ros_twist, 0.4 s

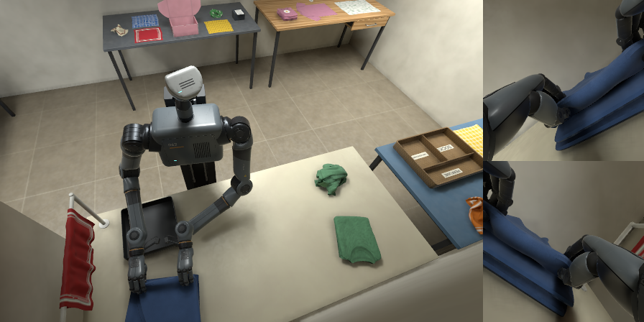R 571 -274 60, 62 1 -79, 79 1 62, 2, tips 18 43 121, 25 63 125, 6 61 125, -13 56 122. L 573 -96 62, 62 -1 -79, -79 0 -62, 3, tips 18 -42 122, 25 -62 126, 6 -60 126, -13 -55 122. Base. Camera 804 76 1252, -57 13 -81, 17 98 4

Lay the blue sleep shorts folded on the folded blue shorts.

right_twist: {linear: {x: -0.013, y: 0.000, z: -0.003}, angular: {x: 0.00, y: 0.00, z: 0.01}}
right_gripper: {position: 0.000}
right_thumb: {thumb_x: 0.000, thumb_y: 0.000, thumb_z: 0.000}
right_index: {index_x: 0.000, index_y: 0.000, index_z: 0.000}
right_middle: {middle_x: 0.000, middle_y: 0.000, middle_z: 0.000}
right_ring: {ring_x: 0.000, ring_y: 0.000, ring_z: 0.000}
left_twist: {linear: {x: -0.007, y: -0.001, z: -0.001}, angular: {x: 0.00, y: 0.00, z: 0.00}}
left_gripper: {position: 0.000}
left_thumb: {thumb_x: 0.000, thumb_y: 0.000, thumb_z: 0.000}
left_index: {index_x: 0.000, index_y: 0.000, index_z: 0.000}
left_middle: {middle_x: 0.000, middle_y: 0.000, middle_z: 0.000}
left_ring: {ring_x: 0.000, ring_y: 0.000, ring_z: 0.000}
cmd_vel: {linear: {x: 0.000, y: 0.000}, angular: {z: 0.000}}
